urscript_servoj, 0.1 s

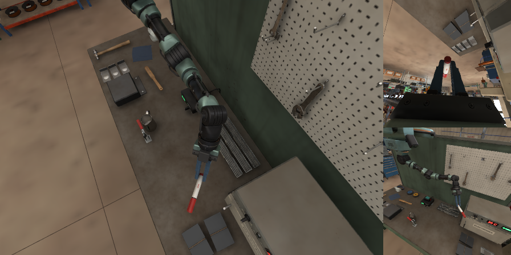R joints -11 63 24 45 -44 -76 40, 734 -83 493, 41 -42 -81, 72 69 1, 16. Torso joints 981. Camera 862 -130 1200, -40 13 -91, 45 89 -7
servoj([-0.1922, 1.0985, 0.4181, 0.7901, -0.7765, -1.3347, 0.6898])
rq_move(205)
set_torso([0.981])

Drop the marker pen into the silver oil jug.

servoj([-0.2677, 0.9173, 0.4573, 1.0977, -0.7146, -1.3984, 0.6293])
rq_move(255)
